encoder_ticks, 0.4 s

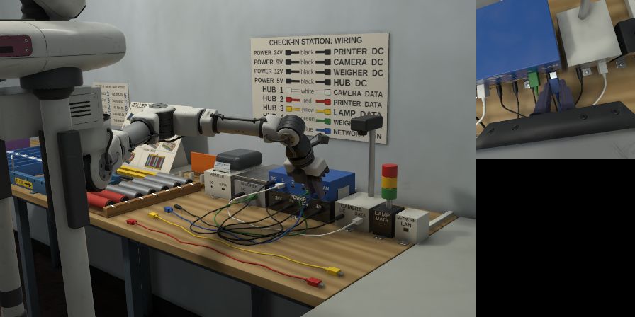R joints -29 97 94 97 -68 -75 -71, 855 -171 98, 50 0 -86, -1 -100 -1, 17. Torso joints 591. Base. Camera -360 -1030 523, 71 67 -21, 68 -73 -4
1714,3153,3112,3147,1274,1197,1242,17,591,0,0,2048

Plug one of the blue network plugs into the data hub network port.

1719,3148,3110,3123,1272,1203,1259,0,591,0,0,2048
